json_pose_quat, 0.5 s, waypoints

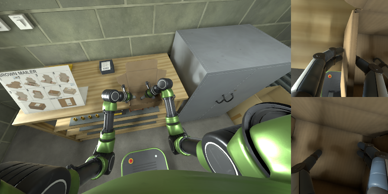R 543 -106 22, 42 10 -90, 33 -94 5, 89, tips 0 -54 146, 12 53 147, -12 52 147. L 536 52 27, 42 0 -91, 1 -100 0, 9, tips 0 28 143, 12 2 145, -12 2 145. Base. Head -10 57. Camera 100 -12 694, 54 -9 -84, -17 -99 0
{"right": {"position": [0.543, -0.106, 0.022], "rotation": [0.014, -0.961, -0.168, -0.220], "gripper": 0.089, "thumb": [0.000, -0.054, 0.146], "index": [0.012, 0.053, 0.147], "middle": [-0.012, 0.052, 0.147]}, "left": {"position": [0.536, 0.052, 0.027], "rotation": [0.001, -0.976, -0.004, -0.216], "gripper": 0.009, "thumb": [0.000, 0.028, 0.143], "index": [0.012, 0.002, 0.145], "middle": [-0.012, 0.002, 0.145]}, "base": [0.000, 0.000, 0.000], "head": [-0.171, 0.989]}

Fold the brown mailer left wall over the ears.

{"right": {"position": [0.542, -0.106, 0.011], "rotation": [0.022, -0.963, -0.165, -0.214], "gripper": 0.074, "middle": [-0.012, 0.040, 0.148]}, "left": {"position": [0.537, 0.056, 0.023], "rotation": [0.001, -0.976, -0.003, -0.216], "gripper": 0.044, "thumb": [0.000, 0.036, 0.145], "index": [0.012, -0.023, 0.146], "middle": [-0.012, -0.023, 0.147]}, "base": [0.000, 0.000, 0.001]}
